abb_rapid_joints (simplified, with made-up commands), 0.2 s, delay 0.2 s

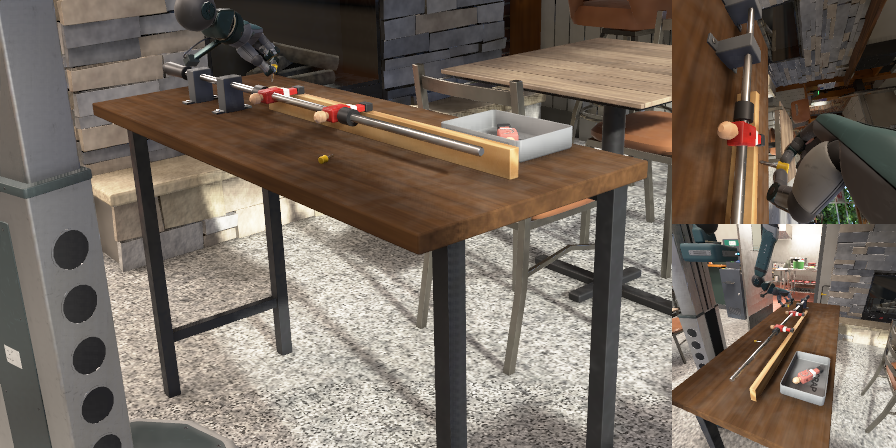R joints 1 72 127 -81 -43, 498 -16 120, 49 -41 -77, 82 53 23, 2, tips 18 34 107, 19 57 108, 6 45 66. Torso joints 900. Base. Camera -785 -1286 442, 70 62 -34, 65 -76 -6
MoveAbsJ [0.6,72.5,127.4,-81.2,-42.6], v10, fine, tool0;
g_MoveTo 2.0;
Set_thumb [17.7,33.7,106.6];
Set_index [18.9,56.8,108.0];
Set_middle [6.4,44.6,65.9];
Set_torso [900.1];
Set_base [0.0,0.0,0.0];

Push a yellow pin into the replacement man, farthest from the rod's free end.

MoveAbsJ [-5.5,73.5,123.3,-79.8,-60.4], v150, fine, tool0;
g_MoveTo 0.5;
Set_thumb [18.0,37.4,104.9];
Set_index [18.7,53.2,106.6];
Set_middle [6.4,44.6,66.1];
Set_base [-0.1,0.0,0.0];
